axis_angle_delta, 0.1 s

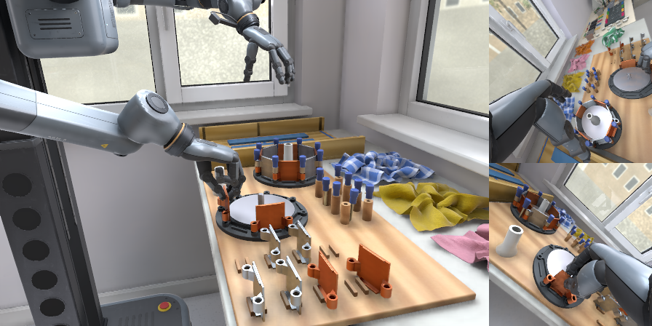R 333 -288 78, 16 -3 -99, 99 5 16, 0, tips 16 41 122, 24 54 124, 6 53 124, -14 43 56. L 499 -30 275, 1 -1 -100, -65 76 -1, 96, tips 17 13 122, 29 -106 123, 6 -107 125, -18 -107 121. Base. Camera 236 -916 368, 20 92 -34, 97 -23 -4

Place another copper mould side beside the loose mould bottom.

right position: 0.0 0.0 -0.5; thumb: 0.6 3.2 -1.7; index: -0.2 -2.1 -1.1; middle: 0.0 -1.7 -1.0; ring: 0.0 0.0 0.0
left position: 0.0 0.0 0.0; thumb: 0.0 0.0 0.0
base: 0.0 0.0 0.0
